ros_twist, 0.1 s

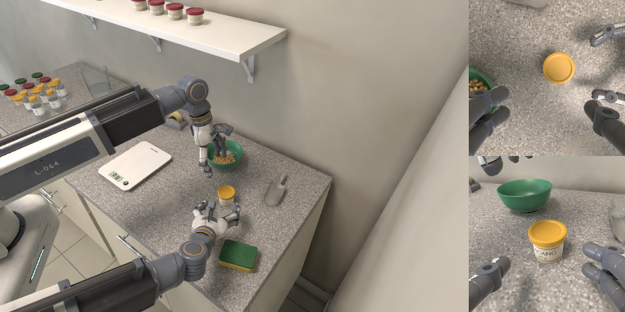R 568 290 58, 33 86 -38, 93 -36 0, 72, tips 0 -46 146, 12 44 147, -12 44 147. L 566 391 146, 19 -11 -98, -46 -89 1, 76, tips 0 47 146, 12 -46 147, -12 -46 147. Camera 530 -238 735, 11 74 -67, 99 -15 0

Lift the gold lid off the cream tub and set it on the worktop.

right_twist: {linear: {x: 0.000, y: 0.000, z: 0.000}, angular: {x: 0.00, y: 0.00, z: 0.00}}
right_gripper: {position: 0.072}
right_thumb: {thumb_x: 0.000, thumb_y: 0.000, thumb_z: 0.000}
right_index: {index_x: 0.000, index_y: 0.000, index_z: 0.000}
right_middle: {middle_x: 0.000, middle_y: 0.000, middle_z: 0.000}
left_twist: {linear: {x: 0.078, y: -0.073, z: -0.068}, angular: {x: 0.09, y: 0.11, z: -0.66}}
left_gripper: {position: 0.076}
left_thumb: {thumb_x: 0.000, thumb_y: 0.000, thumb_z: 0.000}
left_index: {index_x: 0.000, index_y: 0.000, index_z: 0.000}
left_middle: {middle_x: 0.000, middle_y: 0.000, middle_z: 0.000}
